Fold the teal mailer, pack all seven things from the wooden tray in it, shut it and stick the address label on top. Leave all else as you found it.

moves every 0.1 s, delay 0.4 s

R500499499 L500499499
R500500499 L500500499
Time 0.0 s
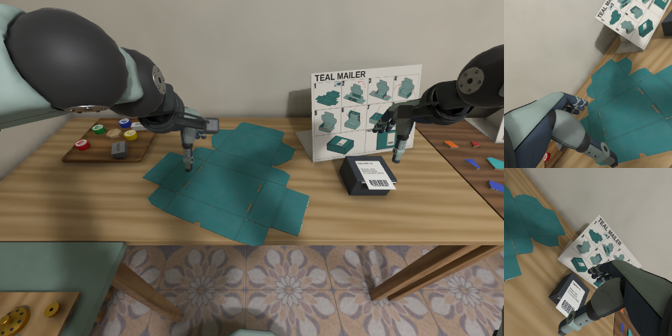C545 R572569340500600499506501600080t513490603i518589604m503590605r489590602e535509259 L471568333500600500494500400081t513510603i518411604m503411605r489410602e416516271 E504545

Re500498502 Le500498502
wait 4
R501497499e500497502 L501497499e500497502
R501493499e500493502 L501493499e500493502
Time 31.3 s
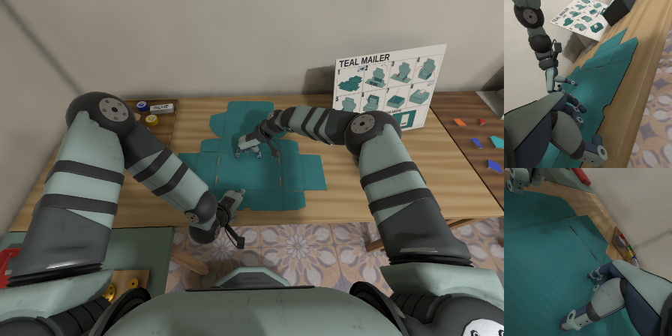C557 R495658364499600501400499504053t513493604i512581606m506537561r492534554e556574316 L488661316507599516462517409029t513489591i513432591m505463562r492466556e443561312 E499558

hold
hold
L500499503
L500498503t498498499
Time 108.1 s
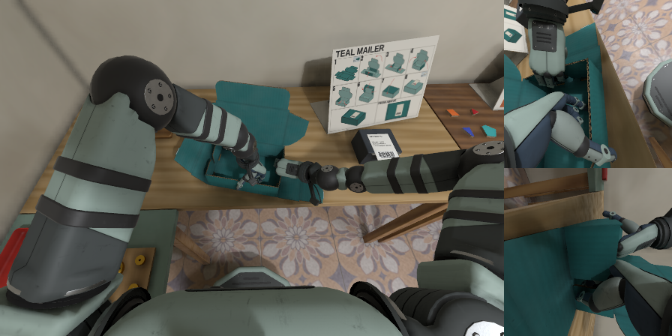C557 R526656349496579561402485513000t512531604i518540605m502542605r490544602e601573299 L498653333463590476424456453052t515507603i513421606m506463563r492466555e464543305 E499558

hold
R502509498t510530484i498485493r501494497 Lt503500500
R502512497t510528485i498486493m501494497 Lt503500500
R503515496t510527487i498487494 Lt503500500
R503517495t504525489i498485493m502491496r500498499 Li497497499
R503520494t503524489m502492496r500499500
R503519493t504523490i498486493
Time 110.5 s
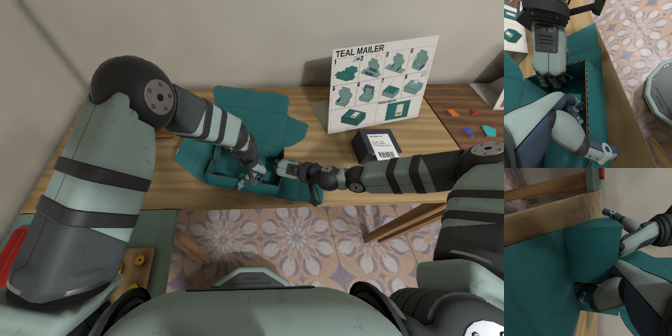C557 R526657349495581559402483515000t510532603i517541605m507543605r489546602e601574299 L498653333463590476424456453052t519507603i513421605m506463563r492466555e464543305 E499558

R501508497 Li497494498
hold
Li496493498
hold
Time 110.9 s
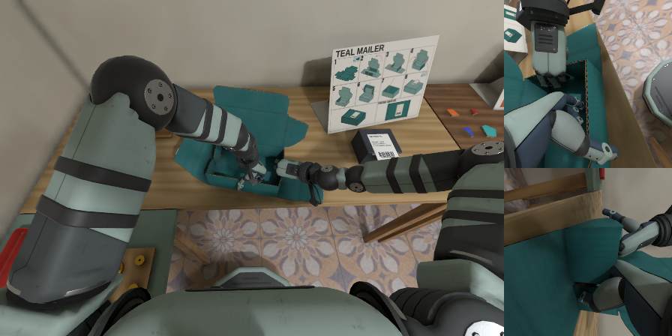C557 R526657349495581559402484514000t510532604i517541605m507543605r489546602e601573299 L498653333463590476424456453052t519507603i513422606m506463563r492466555e464543305 E499558

hold
L485487499500506503500
L477468499500511502500t500495502i497499500
L485461503503509496500t495499502i501499500
L495466506506503490500t495501501i503499500
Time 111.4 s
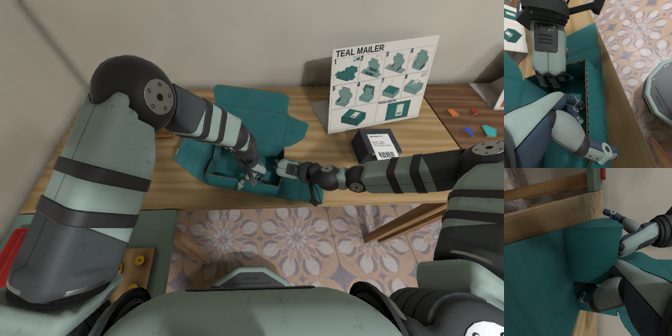C557 R526657349496580560402484514000t510532604i517541605m507543605r489546602e601573299 L498653333463590476424456453052t519507603i513422606m506463563r492466555e464543305 E499558

L501470510507499486500t495502500i502497500
L503472513508498484500
L504474513508498484500e466495497
L502475513508498483500e465498497
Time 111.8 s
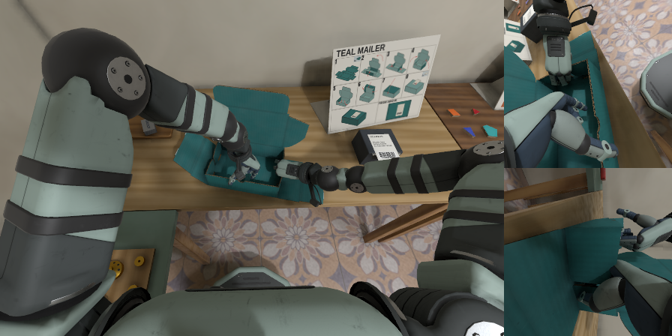C558 R526657348495580559402484514000t510532604i517541605m507543605r489546602e601573298 L492641334463592483418460460053t516505605i511417605m506463563r492466555e456531299 E499558

L493477513507500484500e464500496
L482479512506502486500e460503495
L468482512505505487500
L457485512505507488500
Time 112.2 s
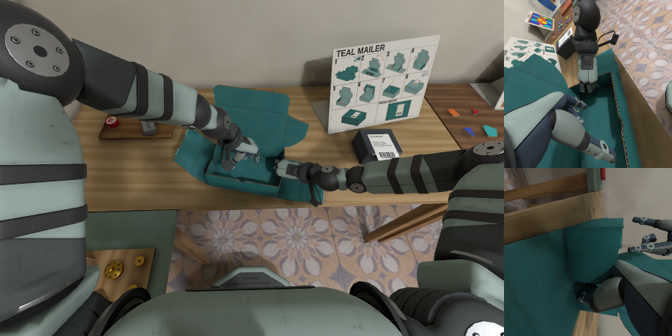C558 R526656348495580559402484514000t510532604i517541605m507543605r489546602e601573298 L494629340486599494412485455055t513507604i512415605m506463563r492466555e441527297 E499558

L451487512504508489500
L449489512504509490500
L448494511503508492500
L448498510502507493500
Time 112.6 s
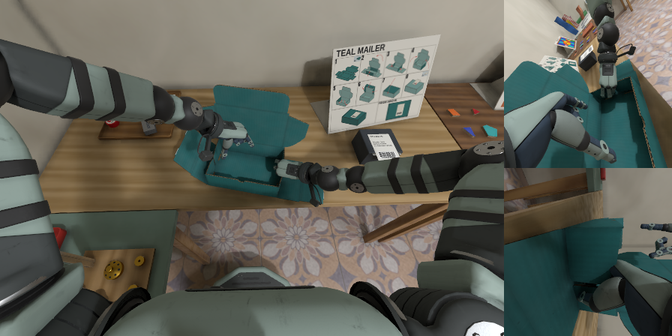C558 R526656348495580559402484514000t510532604i517541605m507543605r489546602e601573297 L482619346510599504409510460055t513506604i512415605m506463563r492466555e422529293 E499558

L450504510502506494500
L449509510502505494500
L448512510501505495500
L449514510501505496500
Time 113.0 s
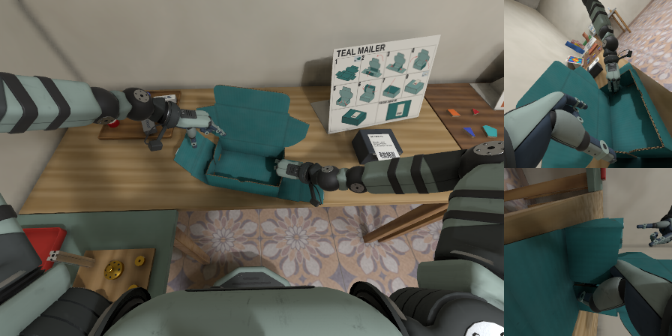C558 R526656348495580559402484514000t510532604i517541605m507543605r489546602e602573297 L460616351523597507407524472055t513506604i512415605m506463563r492466555e406536288 E499558

L455519509501504496500
L463527507501503496500
L473538506501503496500
L482543505501503497500
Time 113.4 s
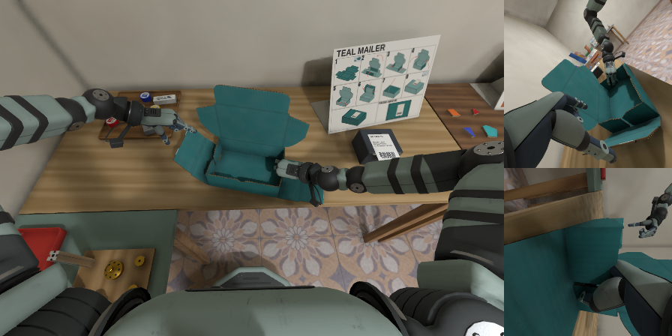C558 R526656348496580559402484514000t510532604i517541605m507543605r489546602e602573297 L438621356531595507407532481055t513506604i512415605m506463563r492466555e397550288 E499558

L491529502
L498509499
hold
hold
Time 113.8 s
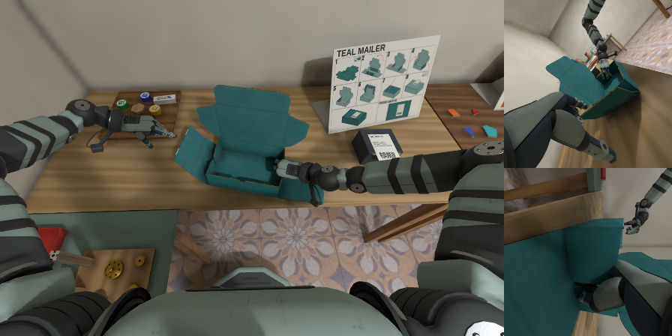C558 R526656348496580560402484514000t510532604i517541605m507543605r489546602e602573297 L425636359537593506408537486055t513506604i512415605m506463563r492466555e396574291 E499558

hold
hold
L502500499
L503500499
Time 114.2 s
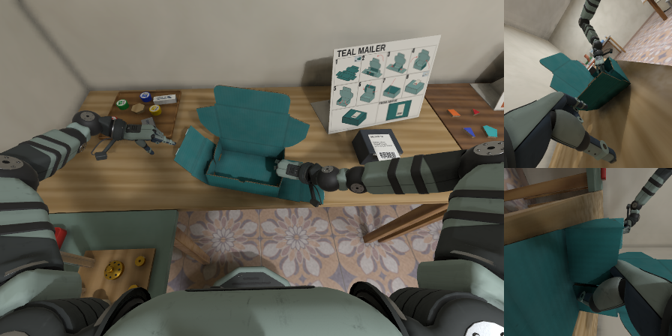C558 R526656348496580560402484514000t510532604i517541605m507543605r489546602e602573297 L424638359537593506408538486055t513506604i512415605m506463563r492466555e396576291 E499558

hold
hold
hold
Li501500500
Lt500501500i502499500m499500510r500501504
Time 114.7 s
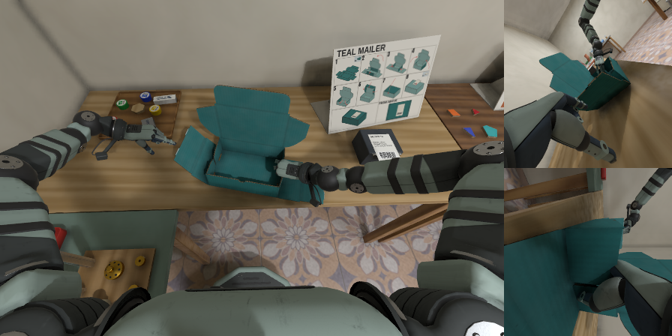C558 R526656348496580560402485514000t510532604i517541605m507543605r489546602e602573297 L425639358537593506408538486055t513506604i512415605m506463563r492466555e396576292 E499558

Lt500502499i503497499m498492526r499498522
Lt500503499i504496499m498468539r498476543
Lt500503499m499450530r498452541
Li502497499m500457514r499453523
Lm500479501r500467504
Lm500492500r500484498
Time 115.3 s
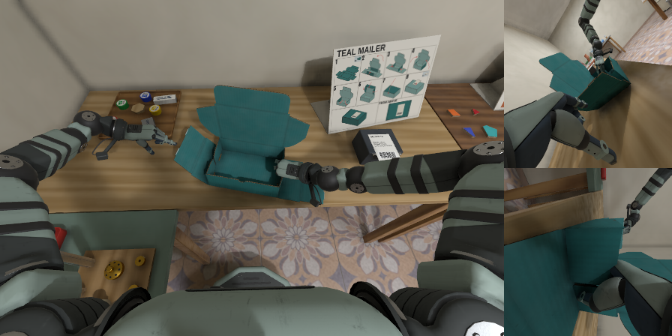C558 R526656348496580560402485514000t510532604i517541605m507543605r489546602e602573297 L425639359537593506408538486062t513509604i515414605m504454591r491464581e396576292 E499558

Lr500492498
hold
Lm500499500
R502508497
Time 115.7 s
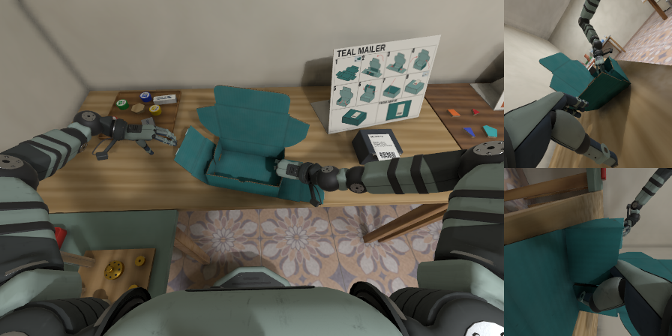C558 R526656348496580560402485514000t510532604i517541605m507543605r489546602e602573297 L425639359537593506408538486081t513511603i517414605m503413605r490414603e396576292 E499558

R502505498
R503504498
hold
hold
hold
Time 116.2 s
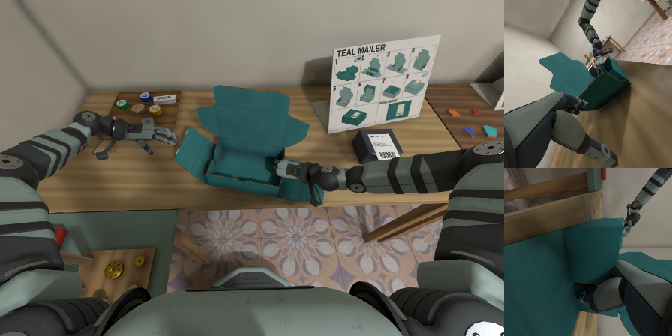C558 R526656348496580559402485514000t510532604i517541605m507543605r489546602e602573297 L425639359537593506408538486081t513511603i517414605m503410606r490410602e396576292 E499558

R501509497
R501513496
hold
R502512496
R502512496501499498500
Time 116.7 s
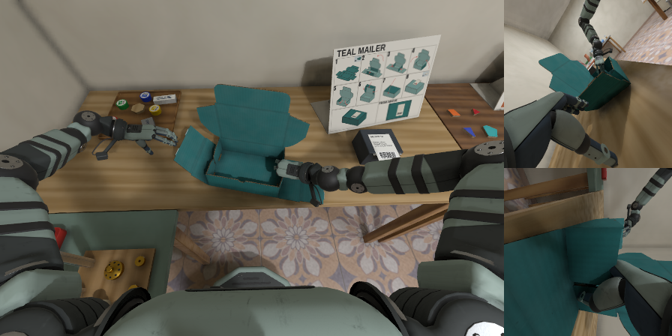C558 R526656348496580560402485514000t510532604i517541605m507543605r489546602e602573297 L425639358537593506408538486081t513511603i517414605m503410606r490410602e396576291 E499558

hold
L503496499
L511478496499499501500
L520460493499497502500
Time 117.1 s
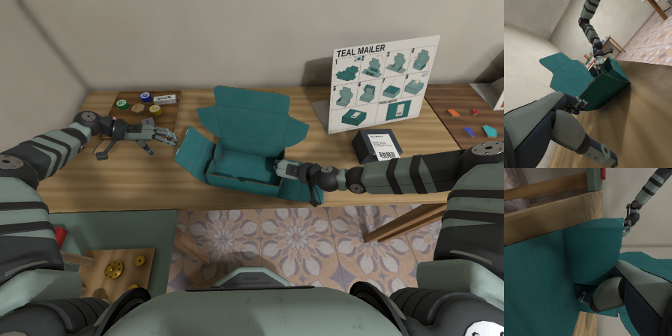C558 R526657348495580560402484514000t510532604i517541605m507542605r489546602e601573298 L425639359537593506408538486081t513511603i517414605m503410606r490410602e396576292 E499558

L530459490500496503500
L538467490500495502500e504451490
L545477491499493501500
L550485490499493500500
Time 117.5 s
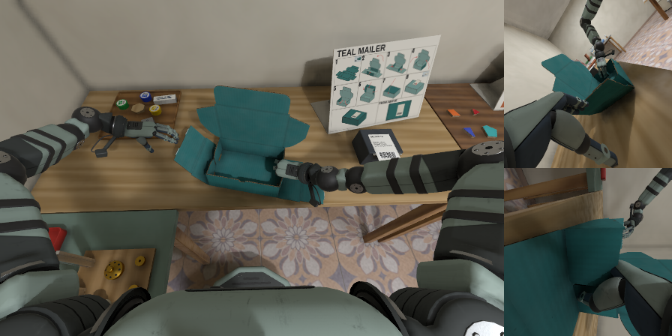C558 R526657348495580560402484514000t510532604i517541605m507542605r489546602e602573298 L431628357535593507408536483081t513511603i517414605m503410606r490410602e395564290 E499558

L553487490500493500500
L554487490500493500500
L553488491500493500500
L553488493500493500500
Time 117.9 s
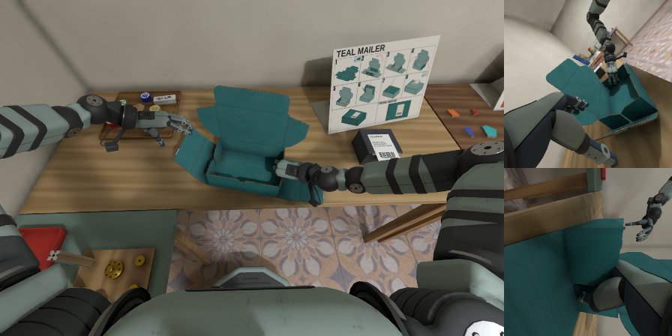C558 R526657348495580560402484514000t510532604i517541605m507542605r489546602e601574298 L447619354533594509410534475081t513511603i517414605m503410606r490410602e398546287 E499558

L552490495501492499500
L552493499501491498500
L553496503501491496500
L552499507502491496500
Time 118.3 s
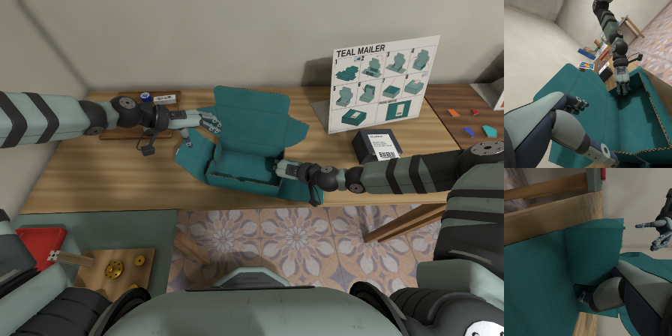C558 R526657348495580560402484514000t510532604i517541605m507542605r489546602e601574298 L474613350532594514413534463081t513511603i517414605m503410606r490410602e406536289 E499558

L548500512503491496500e529507519
L540500516502493497500
L525501525501496498500
L513501533
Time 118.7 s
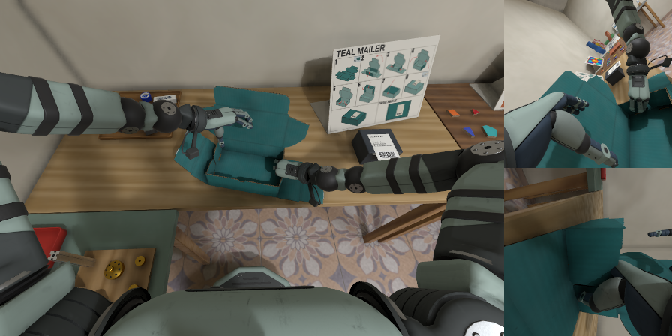C558 R526657348495580560402484514000t510532604i517541605m507542605r489546602e601574298 L494612352534592519420539454081t513511603i517414605m503410606r490410602e419534295 E499558

L507504536r499498500
L506507536
L506511536r498496500
L506513533r498496499
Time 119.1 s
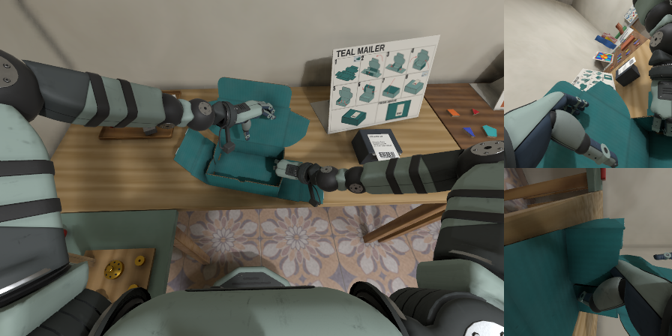C558 R525657348495580560402484514000t510532603i517541605m507542605r489546602e601574298 L506613363535591523425542449081t513511603i517414605m503410606r490412602e429538302 E499558

L503509520
L499502504
L487498483499503502500
L476498466498506504500
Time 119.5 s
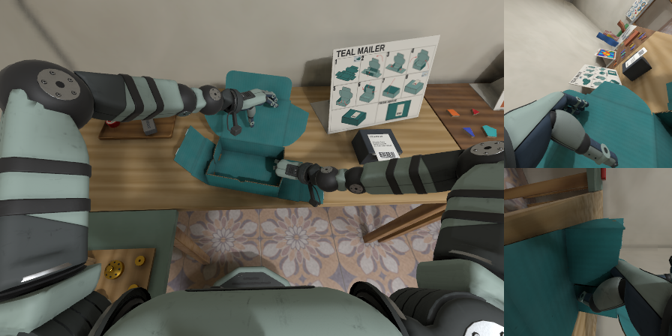C558 R525657348495580560402484513000t510532603i517541605m507542605r489546602e601574298 L510618379535591523424542450081t513511603i517413605m503410606r490411603e436549308 E499558

L471497459497507505500
L470497459497508505500r499502501
L468499465498508504500e473486484
L465500472498508503500r500502500e472492485
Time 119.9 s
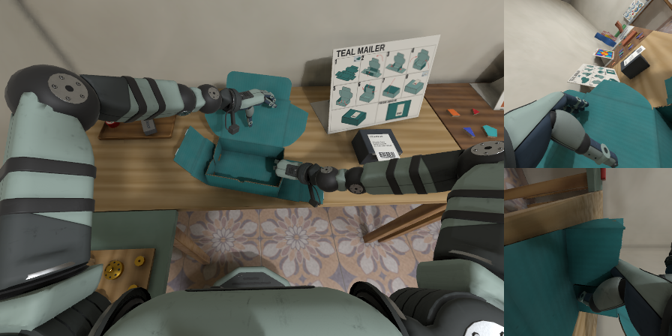C558 R525657348495580560402484514000t510532603i517541605m507542605r489546602e601574298 L504617372533592521421539453081t513511603i517413605m503410606r489407601e432545306 E499558

L460501482498507502500r501501500e473497486
L455503490499506501500r501501500
L452505497499506500500
L451506501500506500500
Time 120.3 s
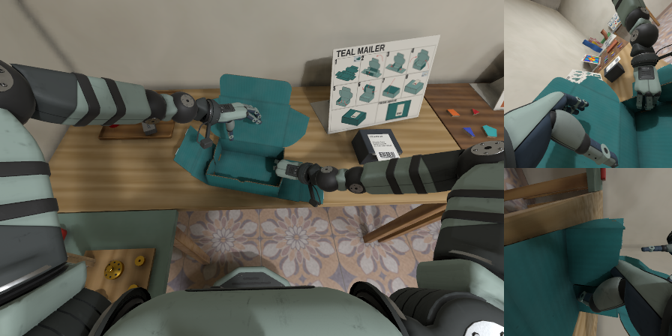C558 R525657348495580560402484513000t510532604i517541605m507542605r489546602e601574298 L490616357530594515414533461081t513511603i517413605m503410606r488409602e420537298 E499558

L450506502500506500500
L450506503500505499500
L450506503500505499500
L450506503500505499500
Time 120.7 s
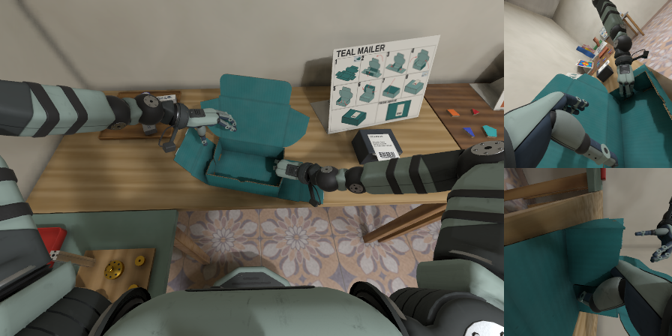C558 R526657348495580560402484513000t510532604i517541605m507542605r489546602e601574298 L470618355530595511411532469081t513511603i517413605m503410606r489410602e409540293 E499558

L450506502500505499500
L451508502500505499500
L458515503500505499500
L467524504500504499500
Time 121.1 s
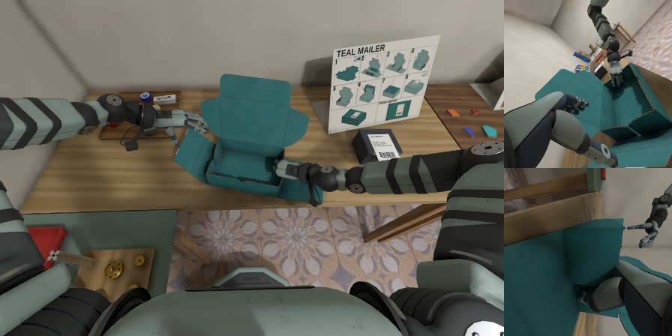C558 R526657348495580560402484513000t510532604i517541605m507542605r489546602e601574298 L448621356533594509409534476081t513511603i517413605m503410606r489410602e400547290 E499558

L476534504501503498500
R503512496 L484539504501503498500
L491528502
hold
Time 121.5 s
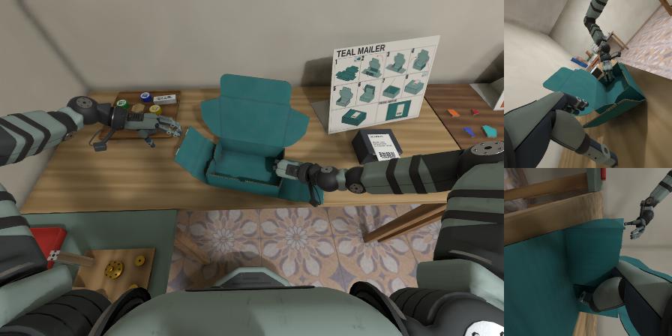C558 R526657348495580560402484513000t510532604i517541605m507542605r489546602e602574298 L429628357535594506408535483081t513511603i517413605m503410606r489410602e395561290 E499558

hold
hold
hold
hold
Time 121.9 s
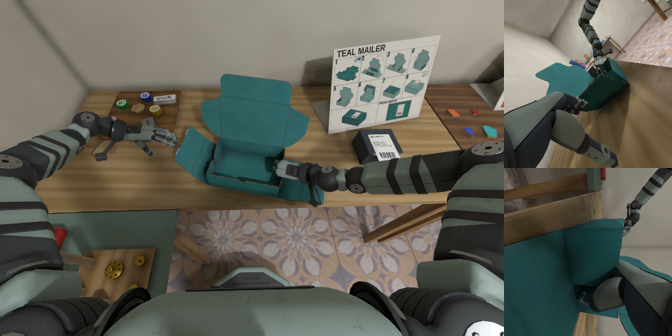C558 R526657348495580560402484513000t510532604i517541605m507542605r489546602e602574298 L424639358537593506408537486081t513511603i517413605m503410606r489410602e396576292 E499558

L516504496500500497500t500498501i500499500m500502500r500502500
L531509493501500495500t500496501i500501500
L536508492501500494500t500495502m500500499r500503500
L536504493501500492500t500490502i500503501m500501500r500504500
L535500494502501489500t500481503i500508502m500504501
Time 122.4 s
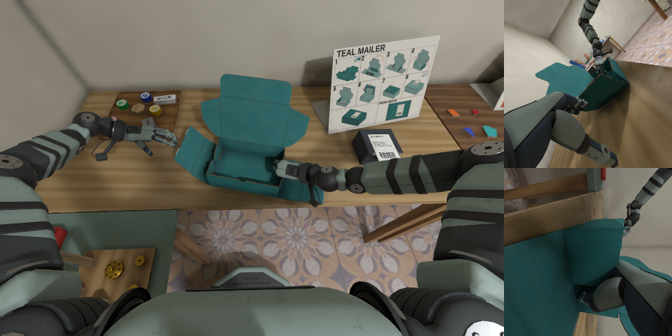C558 R526657348495580560402484514000t510532604i517541605m507542605r489546602e602574298 L425639358537593506409538486081t513511603i517413605m503410606r489410602e396575292 E499558

L534495494502502486500t500481501i500510502m500505501r500503500
L535494495502504486500t501480500i500511502m500506501
L536496496501507488500t501490499i500505501m500503500r500502500
L536499497501509492500t500495499i500504500m500503500
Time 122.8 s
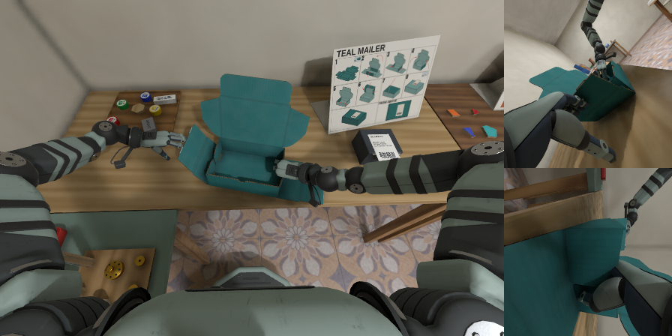C558 R526657348495580560402484514000t510532604i517541605m507542605r489546602e601574298 L441642355547588507413548486076t513502605i517415606m503412605r489415602e397576293 E499558

L535502497500510495500t499511498i501500497m500510499r500511500
L528503498500510498500t499515499i501494497m500506499r500507500
L520505498500508500500t500510499i501494496m500506499r500507500
L514505499500507503500i501496498m500502500
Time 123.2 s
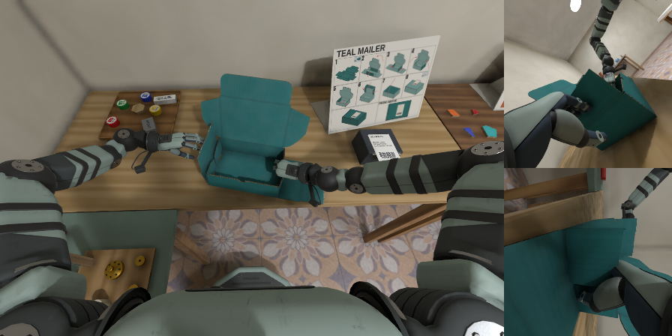C558 R526657348495580560402484514000t510532604i517541605m507542605r489546602e602574298 L457640353564577505423564494047t514482606i517427608m503419606r489417602e401585295 E499558

L511505500500506504500
L509505500501505505500i500500501
L508506499501505507500t500498500i500505502m500502501r500502500
L507505500501504509500t500495500i499508501m500505500r500505500
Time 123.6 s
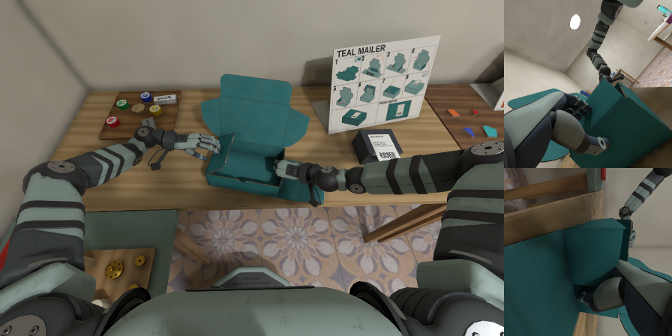C558 R526657348495580560402484514000t510532604i517541605m507542605r489546602e602574298 L467641352565576495425565506054t513494605i518426604m503428605r489426602e408590299 E499558

L507504500503502510500t500499500r500505500
L508503499505502511500t500492500i500503500m500501500r500505500
L507504500506501512500t499491500i500500501
L507505500507500513500i500499500m500498500
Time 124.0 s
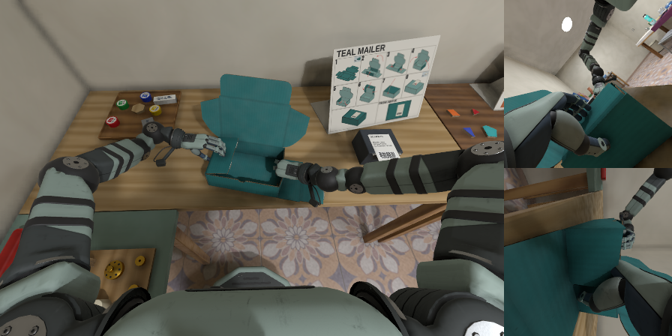C558 R526657348495580560402484514000t510532604i517541605m507542605r489546602e601574298 L470643352559580492421560512053t513493604i518429605m503429605r489428602e413588302 E499558

L508506500508500513500m500499500e512467507
L507507500509499512500
L506508499510499512500
L505509500511498511500
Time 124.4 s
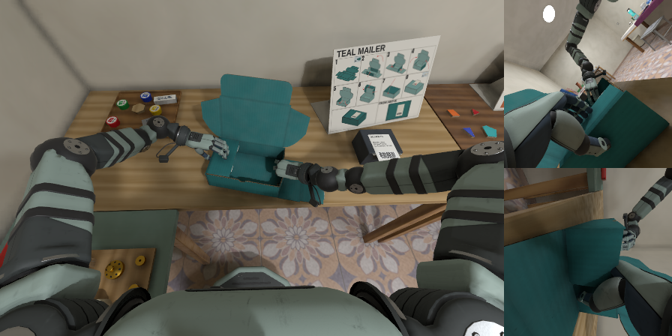C558 R526657348495580560402484514000t510532604i517541605m507542605r489545602e602574298 L471644353545589498412544517049t515493604i518432606m503430605r489434602e417574306 E499558

L504510501511498510500t497493500i500502501m500501500
L503510501510498509500
L502509500510498508500
L500508500510497507500
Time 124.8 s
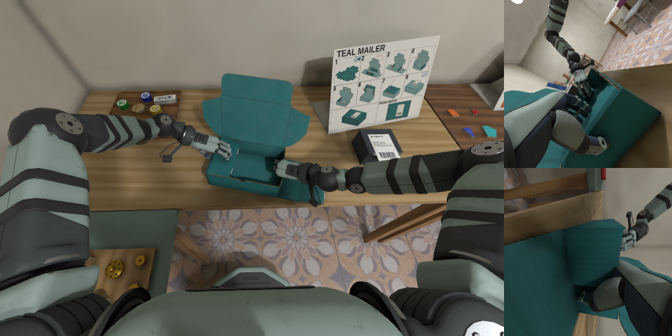C558 R526657348495580560402484514000t510532604i517541605m507542605r489545601e602574298 L472646354526596514405523520050t514493605i517431605m503430605r489434602e422560307 E499558

L500508501510497506500
L499507501509498505500t501491499i500504499m500503499r500502500
L499506501508498504500t501491499i500505499m500503500r500503500
L498505502507498503500t501490499i500506499m500503500r500503500
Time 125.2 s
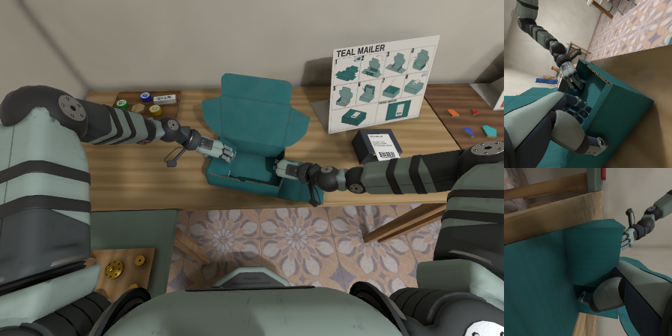C558 R526657348495580560402484514000t510532604i517541605m507542605r489545601e601574298 L472649354515595527403510520048t512492605i517432606m503431605r489434602e427553307 E499558

R503511497 L498505502506499502500t501489499i500507500m500503500r500503500
R502509497 L498504502505499501500t501489499i500508500m500504500r500503500
R502507497 L498503503504499499500t501488498i500508499m500504499r500503500
R502505497 L498502503504499498500t502487498i500508499m500505500r500503500
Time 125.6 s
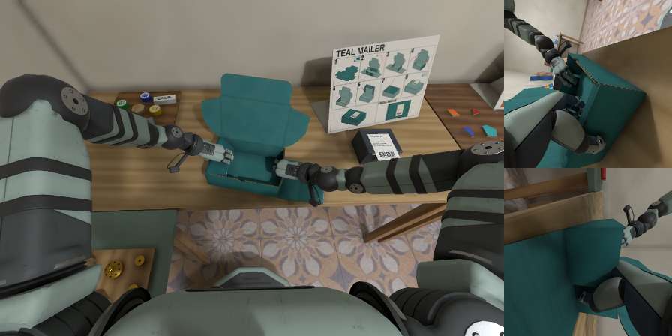C558 R526657348495580560402484514000t510532604i517541605m507542605r489545601e601574298 L471651355507591540401500517041t512487604i518434605m503433605r489436602e430550307 E499558

R502503497 L499502502504500498500t502487498i499509499m500504500r500503500
R501500497 L499502502503500498500t502487497i499509498m500504499r500503500
R501499497 L499501502502500497500t502486497i499510498m500504499r500503500
R500499498 L499499501501501496500t502486497i500509498m500504500r500503500
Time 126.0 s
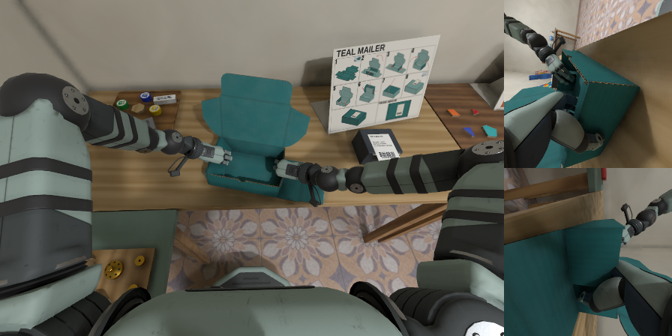C558 R526656347496580560402485513000t510532604i517541605m507542605r489545601e601573298 L470652356507588546401500516030t512481604i518439605m503438604r490440602e429551307 E499558

L500497499500503494500t502486497i500508498m500504500r500503500
L500496499500504493500t502486496i500509498m500504500r500504500
L500495500500503494500t501486495i500509497m500505499r500504500
L501497499499502496500t501486495i500510497m500505499r500504500
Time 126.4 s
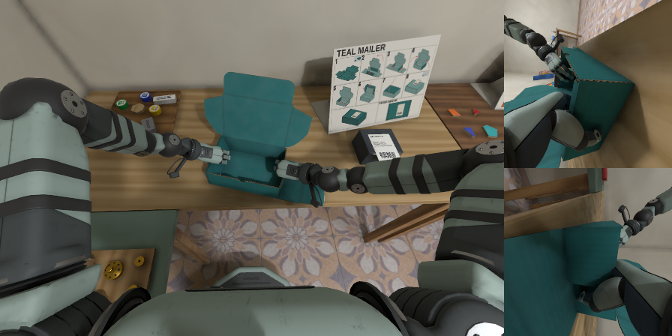C558 R526656347496580560402486513000t511532604i517541605m507542605r489545601e602572297 L469653357511587549401503517017t512474603i517446604m503443604r490444602e426553307 E499558

Lt501486495i499509497m500504499r500503500
Rt504530484m497491495r500500501 Lt502485494i499509497m500504499r500505498
Lt502483493i499510496m500504499
Lt502481492i500511496m500505499r501505498
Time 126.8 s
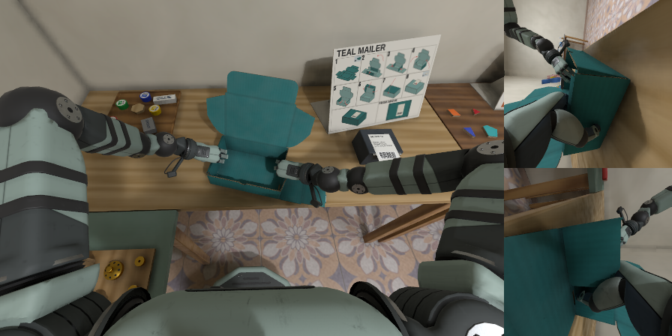C558 R526655347497579561402486513000t512532604i517542605m507542605r490543601e602572297 L469651356519586547403510521006t513468602i518451603m503448604r489447602e423556306 E499558

Rm502490494r501497499 L501498500t502480491i500512495r501504499
L501497500t503478490m501506498
L501496500t503477489i499513494m501507497
Lt503476489i499514494r500505498
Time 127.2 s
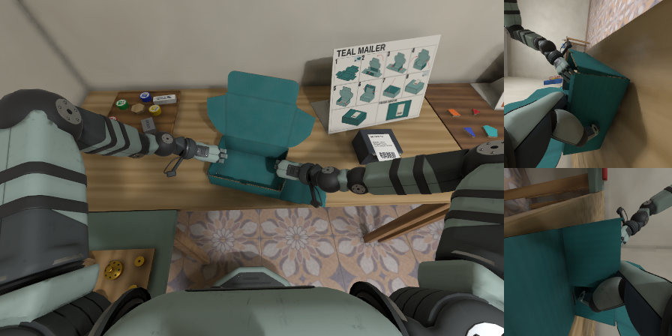C558 R526656347497579561402486513000t511532604i517542605m502542605r490544602e602572297 L469652356520586547403511521005t513468602i517452603m503450604r489449602e423556306 E499558

Lr500506498
Rt504529484i498479489m503489493
hold
hold
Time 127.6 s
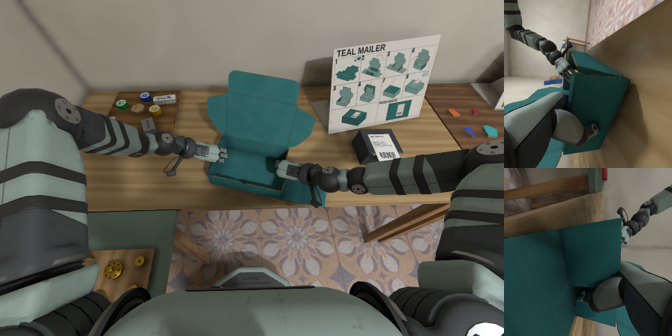C558 R526656347497579561402486513000t511532604i517542605m501541605r490543601e602572297 L469651356520586547403511521004t513468603i517452604m504450604r490449602e423555306 E499558

Rt503529485m501490494r500499499 L500506499t503478490i500513495
L500514499t502481492i500511496m500506497
Rm500491495 L501514499t502483493i499509496r501505498
Rm498493497 L500515498t502484494i499507497m500504498
